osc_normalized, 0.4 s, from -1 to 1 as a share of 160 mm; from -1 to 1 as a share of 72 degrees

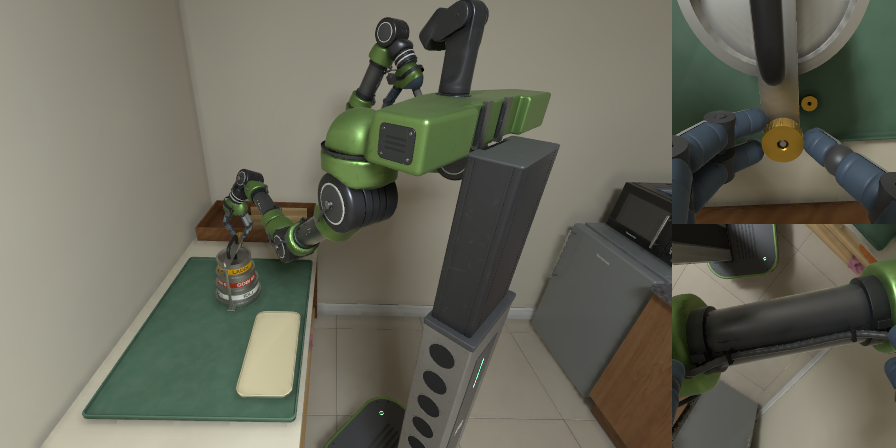R 275 -197 1513, 0 0 -100, 100 0 0, 126, tips 0 -75 146, 12 74 147, -12 74 147. L 743 138 1045, -1 -1 -100, 81 58 -1, 23, tips 0 21 146, 12 -19 146, -12 -20 146. Base. Camera -289 667 1697, 61 -63 -48, -71 -70 3

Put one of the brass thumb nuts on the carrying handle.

[0.002, -0.001, -0.001, 0.000, 0.000, 0.000, -1.00, 0.000, 0.000, 0.000, 0.000, 0.000, 0.000, 0.000, 0.000, 0.000, -0.003, 0.001, -0.004, 0.001, -0.001, 0.588, 0.65, 0.000, 0.000, 0.000, 0.000, 0.000, 0.000, 0.000, 0.000, 0.000, 0.000, 0.000, 0.000]
